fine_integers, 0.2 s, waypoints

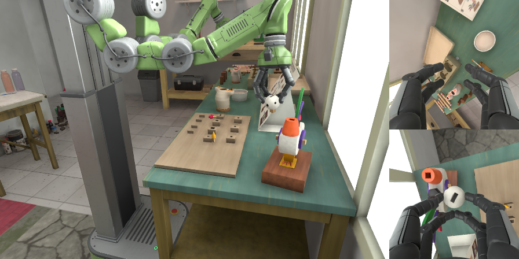R 619 -132 242, 6 -21 -98, -98 17 -10, 35, tips 19 -25 146, 18 26 146, -18 6 141, -18 -5 140. L 387 626 320, 49 30 -82, -70 -43 -57, 40, tips 18 28 146, 18 -28 147, -18 -28 146, -18 28 146. Base. Camera 611 -917 490, -27 87 -41, 96 28 -4
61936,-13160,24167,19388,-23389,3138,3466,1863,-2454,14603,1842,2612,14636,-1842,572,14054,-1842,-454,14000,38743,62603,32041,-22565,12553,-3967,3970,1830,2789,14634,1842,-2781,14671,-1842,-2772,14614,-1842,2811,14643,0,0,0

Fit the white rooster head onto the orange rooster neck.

63427,-14960,25200,20945,-21476,3609,1964,1881,353,13406,1742,-1586,12539,-1842,-1133,13055,-1842,1246,12998,38724,62613,32047,-22566,12555,-3961,4005,1830,2797,14632,1842,-2837,14662,-1842,-2782,14608,-1842,2821,14637,-2,9,3
